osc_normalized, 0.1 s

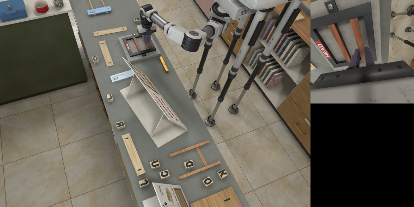R 629 -188 60, 1 3 -100, -100 8 0, 16. Base. Camera 1160 896 1212, -27 -46 -84, -89 45 4

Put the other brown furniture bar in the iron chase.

[0.001, -0.001, -0.014, 0.000, 0.000, 0.000, 0.82, 0.000, 0.000, 0.000]
